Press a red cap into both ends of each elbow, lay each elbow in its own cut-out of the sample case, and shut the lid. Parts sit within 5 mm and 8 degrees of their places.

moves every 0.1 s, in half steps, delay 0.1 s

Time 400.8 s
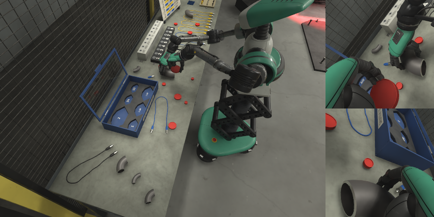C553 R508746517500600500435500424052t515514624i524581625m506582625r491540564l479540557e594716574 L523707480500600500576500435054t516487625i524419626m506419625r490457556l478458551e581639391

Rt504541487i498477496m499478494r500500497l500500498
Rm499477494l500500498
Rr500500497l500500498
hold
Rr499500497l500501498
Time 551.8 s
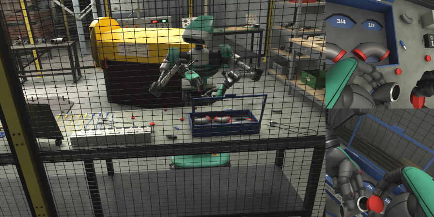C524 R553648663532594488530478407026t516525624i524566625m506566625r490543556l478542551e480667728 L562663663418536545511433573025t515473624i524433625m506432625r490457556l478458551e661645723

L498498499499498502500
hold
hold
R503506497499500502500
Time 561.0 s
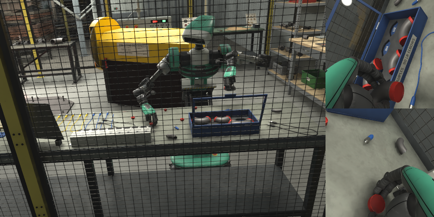C524 R471697646500600500561500421031t515523624i524569625m506569625r490540566l479539560e460664745 L604653675523597490553496585025t514470623i524431625m505429626r490457556l478458551e679627737

Rt500501500i499500500m500499500 L460504493487522462500
Rt500506499i499498500m500498499r500500499l500500499 L462504494487522462500
R500498500t501512497i499496499m500495498r500500497l500500497 L462504494487524462500
R500488500t501516496i499493498m500493497 L462506494487524462500
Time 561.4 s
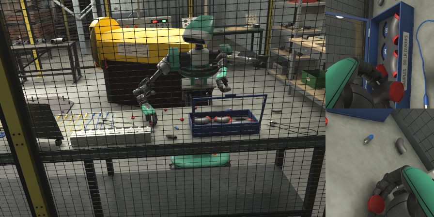C524 R471697646500600500561500421029t515523625i523567626m506567626r490540566l479539560e460664745 L596654673546585475565487575025t514470623i524431625m505429626r490457556l478458551e670624727

R500474500t501514496r500500497l501500497 L463506492487524462500
R502452501t501515497i499492498m500491497r500500497l501501498 L463506492487524462500t504465484
R506436502500498500500r500500497l501501498 L462506494487524462500e452480472
R518426504500496500500r500500497l500500498 L464506495487524462500e451478476
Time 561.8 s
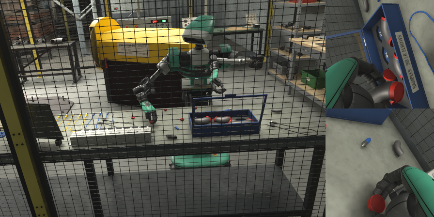C524 R472691646500600500561500421026t515525624i523566625m506567625r490540562l479540556e459663744 L589655670562567458572474565025t514470623i524431625m505429626r490457556l478458551e659622719

R535424507500494500500 L464506495487524462500
R561430512500492500500t501515496m500492497r500501497l500500498 L465508493487524462500
R583438517498490499500 L466508493487522462500
R597440519498486499500 L466506493487522462500
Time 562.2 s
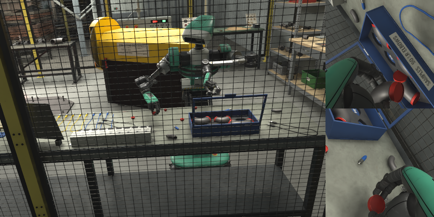C524 R479676647500600499564500423026t515525625i523566625m506566625r490540559l479540554e459659742 L581656668568543441573459555025t514470623i524431625m505429626r490457556l478458551e649618714

R603442519498484499500r499501498l500501498 L466506493487524462500
R605444520497486501500 L467508491487524462500
R605444520496486501500 L469508492487524462500
R605444520496486499500r500502499l500501499 L469506492488524465500
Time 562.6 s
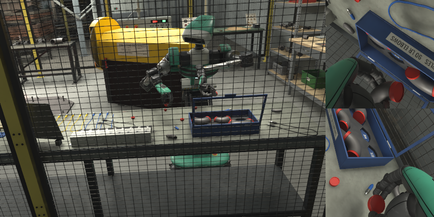C524 R501664651499600497572499430026t515525624i524566625m507566625r490541557l478541551e463658736 L574657666566517427568444548025t514470623i524431625m505429626r490457556l478458551e639616711

R603444521498484499500 L471506493488522465500t503465484e466482495
R603444521498484499500 L478506495492518472500e473484498
R603444519498486499500 L486502498495512482500
R605444520498486499500 L494500498496506492500
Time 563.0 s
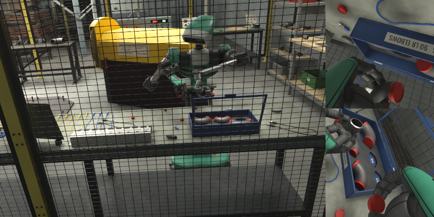C524 R525651655499600495580497440026t515525624i524566625m507566625r490543556l478542550e473655725 L567658664554494416559431542025t513470623i524431625m505429626r490457556l478458551e632613710

R604444521496486499500
R604446521496486499500
R601450520498486499500
R591468517498486499500
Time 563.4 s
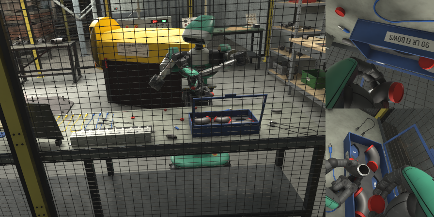C524 R545641659500600493585496447026t515525624i524566625m507566625r490543556l478542550e483650717 L567658663552492415558430542025t513470623i524431625m505429626r490457556l478458551e631613710

R578488513496488499500
R553506507498492499500
R526514504
R508512501
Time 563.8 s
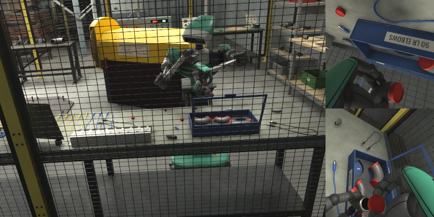C524 R562638661500600492589496455026t515525624i524566625m507566625r490543556l478542550e493647713 L567658663552492415558431542025t513470623i524431625m505429626r490457556l478458551e631613710

hold
R499500502498500499500 L499498502
R499498502
hold
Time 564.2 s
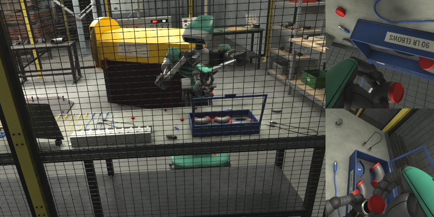C524 R563639661500600491589496455026t515525624i524566625m507566625r490543556l478542550e493648713 L567658663552492415558430542025t513470623i524431625m505429626r490457556l478458551e631613710

R498500499
R499506497503500499500
R499512496505500497500
R502520492507500498500
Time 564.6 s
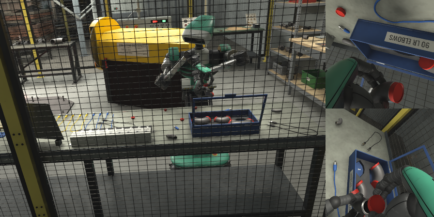C524 R563640661501600492589496455026t515525624i524566625m507566625r490543556l478542550e493649713 L567658664552492415558431542025t513470623i524431625m505429626r490457556l478458551e631613710

R502526492507500498500
R502522494505500497500
R499516497
R500512500
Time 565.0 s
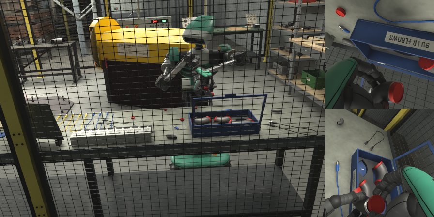C524 R563644659503600497589496455026t515525624i524566625m507566625r490543556l478542550e493650714 L567658663552492415558431542025t513470623i524431625m505429626r490457556l478458551e631613710

R500510500
R500506500
R500504500
hold
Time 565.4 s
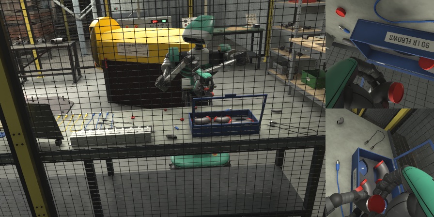C524 R563646659503600497589496455026t515525624i524566625m507566625r490543556l478542550e493652714 L567658663552492415558431542025t513470623i524431625m505429626r490457556l478458551e631613710

hold
Rt502515496i500493498m499493498
hold
Rt503519495i499492498m499491497l500500501
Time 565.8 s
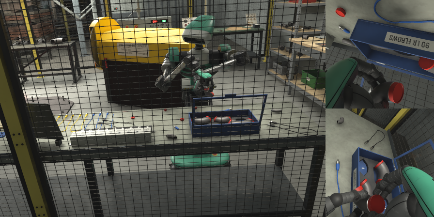C524 R563647659503600496589496455026t515525624i524566625m506567625r490543556l478542550e493652715 L567658663552492415558430542025t513470623i524431625m505429626r490457556l478458551e631613710

Rt504528490i498487496m499486494r500500501
R500502500t504532488i497485495m500484493
R500508500t503532488i497484495
R500518500m500484494r500500499
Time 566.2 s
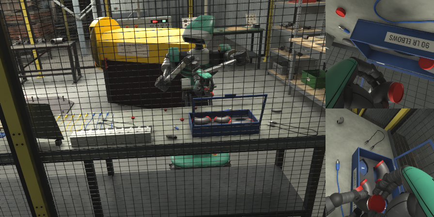C524 R563647659503600496589496455025t516526624i524566625m506566625r490543557l478542551e493652715 L567658663552492415558430542025t513470623i524431625m505429626r490457556l478458551e631613710

R500530500
R500542500
R500544500 L498490499498500499500t505468485m499523491
R502540501 L498488499t505471486i496524493m499525490
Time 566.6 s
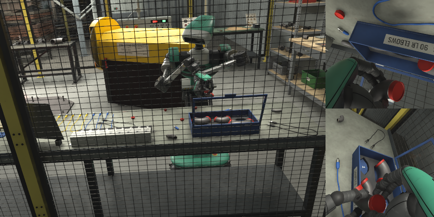C524 R563651659504600496589495455024t515526624i524565625m505566625r490543556l478542551e492654716 L567659664552493415558430541025t515465623i526426626m506425627r490457556l478458551e631613710

hold
hold
R499516502
R499504502
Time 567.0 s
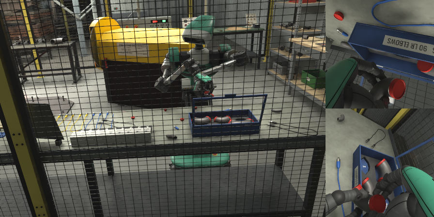C524 R563652659504600496589495455024t515526624i524565625m505566625r490543556l478542551e492655716 L567660664552493415557429541024t517464622i528425626m506425628r490457556l478458551e631613710

R499484502
R499470504
R499468504
R499474502 Li495522494m501521491
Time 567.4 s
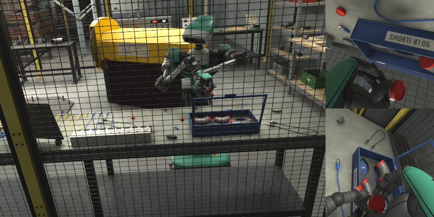C524 R563648659503600496589496455025t516527624i524566625m505566625r490543556l478542551e492653715 L566657663552492415558430542024t517468623i526429626m505429627r490457556l478458551e631612710

R499480502 Li496519495m501518493
Rt501531488i497483494m501483493
R499488502500498500500 Lt505465485i497517495
hold
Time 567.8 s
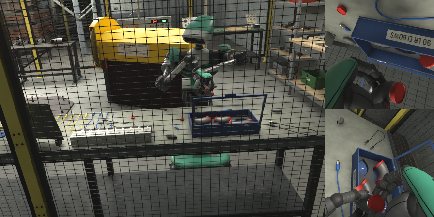C524 R563646659503600497589496455025t517527624i524566626m506567626r490543556l478542551e493651714 L566656663552491415558431543025t515471623i524431626m506431626r490457556l478458551e631612710

hold
Rt500524492i498487496m500487495
Rt500508498i499495499m500495498
Rt500499500i500501500m500501500
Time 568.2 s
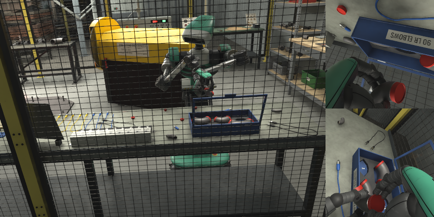C524 R563646659502600497589496455026t517526624i524567626m506567626r490543556l478542551e493651714 L566656663552491415558431543025t515471623i524431626m506431626r490457556l478458551e631612710

R500488500t500499500i500501500m500501500
Rt500499500i500501500m500501500 Lt505464484i498517495m500516494
Rt500497500i500502500m500502500r500500501 Lt504463483
Rt499493500i500507500m500507500r500499502l500499501
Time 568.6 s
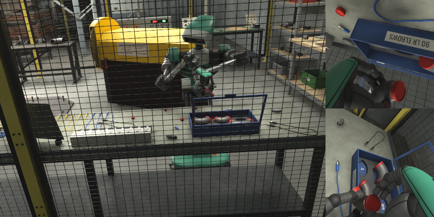C524 R563644659503600497589496455029t517524624i524569626m506569626r490543556l478542551e493650714 L567658663552492415558430542025t517469623i525429626m506430626r490457556l478458551e631613710

Rt499493500i500508499m500508499r500498506l501497504
Rt499495500r500499504l501498506 Lt503466484
Rt499498500i500502500m500502500r500497504l501499505
Rr500498503
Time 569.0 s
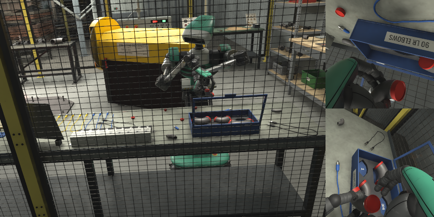C524 R563644659503600497589496455043t516518624i524576625m506576625r490541561l478539556e493650714 L567658663552492415558430542025t517469623i525429626m506430626r490457556l478458551e631613710

R499498502r500499503l500500502 Lt503465483
R499496502r500500502
R499488502r500500502
R495480503500502500500r500500502l501500501 L502498501499500502500
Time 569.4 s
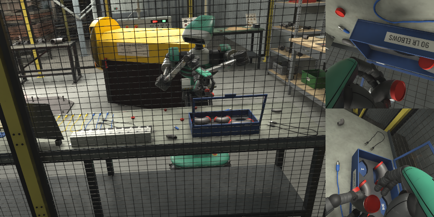C524 R563644659503600497589496455043t515518624i524576626m506576626r490539564l478540559e493650714 L567658663552492415558430542025t517469623i525429626m506429626r490457556l478458551e631613710

R483476507500508500500r500501501 L508500496500494506500
R468476515502516501500r500501501 L513500492501488515500
R448492523502524501500 L523500487501480528500
R433512526502532501500 L533500481502472539500
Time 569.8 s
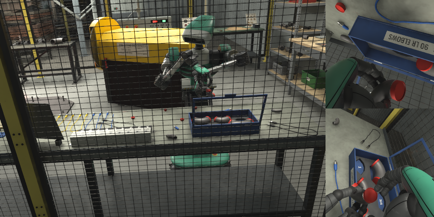C524 R558639661502600497585496448043t515518624i524576626m506576626r490540566l479540560e491649714 L569658662558497418561435545025t517469623i525429626m506429626r490457556l478458551e632614710

R427526529502534501500 L539502477503468543500
R427530531504534501500 L542502476501466542500t502465483i498518495
R427532531504536501500 L542502476501466542500e528516505
R426536533506536502500 L544498474500466544500
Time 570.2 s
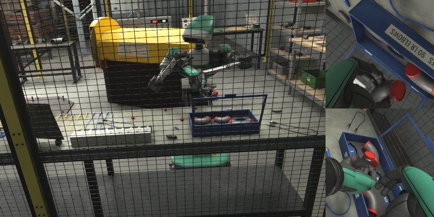C524 R543645668502600498569497428045t515518624i524578626m506576626r490540566l479540560e479655721 L578660658573519435565453560025t517469623i526429626m506429627r490457556l478458551e638619711

R427532531504536501500 L543500476502466545500
R432528528504532501500 L543500476502466545500
R446522522503526503500 L543502476503466543500
R463514515501518503500 L546502475501468542500
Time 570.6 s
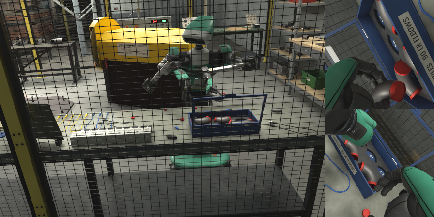C524 R527652675501600499547499412043t515518624i524576626m506576626r490540566l479540560e465660735 L588661653576549458559475577025t516469623i526429626m506429627r490457556l478458551e647624713

R483508507 L548502476500468544500
R495502503 L548502476502466545500e533512515
R500500500502500501500 L548500476503466543500e532508517
L548500476503466543500
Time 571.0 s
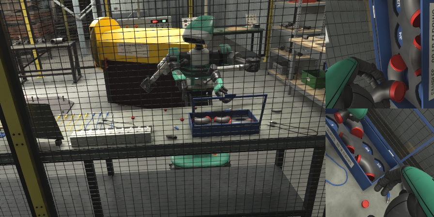C524 R524653676500600500544500410043t515518624i524576626m506576626r490540566l479540560e464661737 L598663648564573477543490590025t516469623i526429626m506429627r490457556l478458551e654627716

L547502478501468542500
L549504478501468542500
L550504476500466544500
R500498500 L550504476502466545500
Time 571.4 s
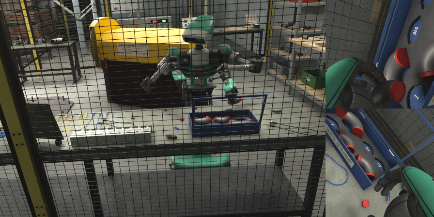C524 R524653676500600500544500410043t515518624i524576626m506576626r490540566l479540560e464660737 L607665643541591492521499598025t516469623i526429626m506429627r490457556l478458551e661631721

L549504478503468543500t504465482i497517496m499518494
L546502481502470540500
L536502486500476532500
L526502492500482519500e513500511
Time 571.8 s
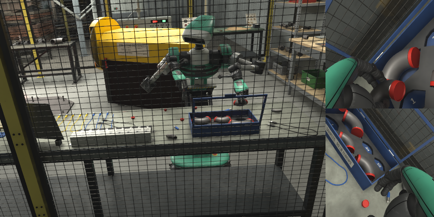C524 R525653675500600500544500410043t515518624i524576626m506576626r490540566l479540560e464660737 L616666639514599500499500600025t516467623i526428626m505428627r490457556l478458551e666634725

L512500495499492510500
hold
L497498501500500500500
hold
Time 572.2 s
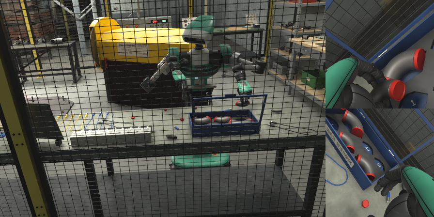C524 R524653675500600500544500410043t515518624i524576626m506576626r490540566l479540560e464660737 L617666639510600500495500600024t516467623i526428626m505428627r490457556l478458551e667634726

hold
L499512502
L501528504498502499500
L500550506
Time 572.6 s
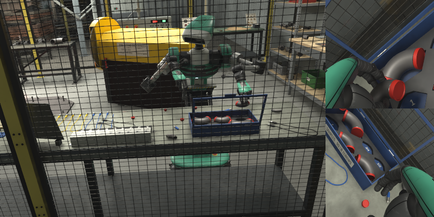C524 R524653675500600500544500410043t515518624i524576626m506576626r490540566l479540560e464660737 L617669639510599500496500600024t516467623i526428626m505428627r490457556l478458551e668635726

L502564507498502499500
L501570504498502499500
L501564503
L500548500
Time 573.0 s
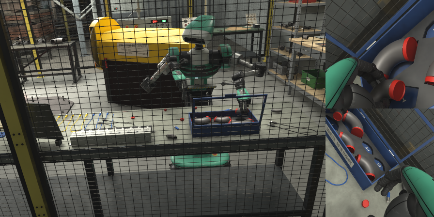C524 R524653675500600500544500410043t515518624i524576626m506576626r490540566l479540560e464660737 L617684640510599499497501600024t516467623i526428626m505428627r490457556l478458551e669641728

L500532500
L499516502
hold
hold
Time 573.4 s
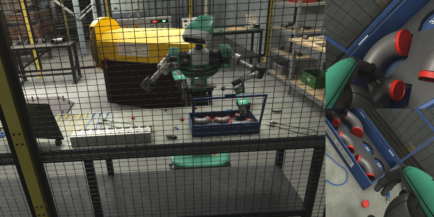C524 R524653675500600500544500410043t515518624i524576626m506576626r490540566l479540560e464660737 L617688640510599499497501600024t516467623i526428626m505428627r490457556l478458551e668643729

hold
L500504500501500498500
L500510500e499496497
L500520500
L501522498500500500500
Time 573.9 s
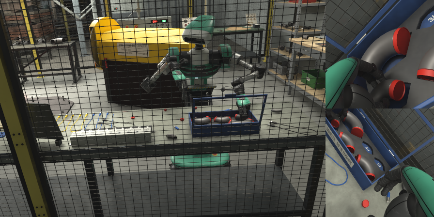C524 R524653675500600500544500410043t515518624i524576626m506576626r490540566l479540560e464660737 L617690640511599499497501600024t516467623i526428626m505428627r490457556l478458551e668642729

L500520500
L500510500
hold
L499502502
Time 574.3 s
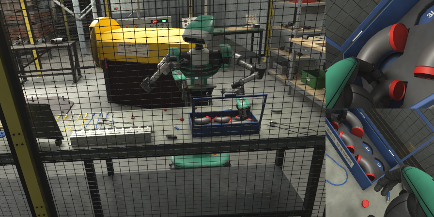C524 R524653676500600500544500410043t515518624i524576626m506576626r490540566l479540560e464660737 L617693639511599499497501600024t516467623i526428626m505428627r490457556l478458551e668644729

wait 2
Lt502482493i499510498m499510497
Lt500499500i500501500m500501500
Lt500501500i500499500m500499500
Lt500501500i500498500m501498500
